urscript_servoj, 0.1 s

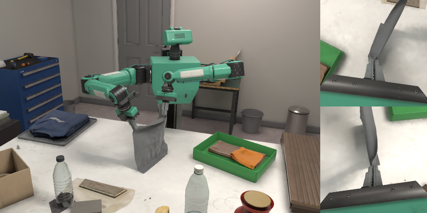R joints 93 47 -85 78 -66 96 -105, 647 -286 1052, -19 36 -91, 68 72 15, 2. L joints 108 7 -95 113 -99 78 -98, 468 -112 1052, 37 -15 -92, -44 -90 -3, 3. Torso joints 618. Base. Camera 2039 -301 1687, -93 10 -35, 10 100 2
servoj([1.6233, 0.8246, -1.4781, 1.3618, -1.1447, 1.6677, -1.8306]) # right
rq_move(251) # right
servoj([1.8851, 0.1269, -1.6650, 1.9665, -1.7235, 1.3598, -1.7186]) # left
rq_move(248) # left
set_torso([0.618])
set_base([0.000, 0.000, 0.0000])

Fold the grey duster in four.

servoj([1.6032, 0.8702, -1.4771, 1.4108, -1.1545, 1.6456, -1.8388]) # right
rq_move(255) # right
servoj([1.8761, 0.0821, -1.6803, 1.9681, -1.7485, 1.3634, -1.6718]) # left
rq_move(242) # left
set_base([0.000, 0.000, -0.0004])
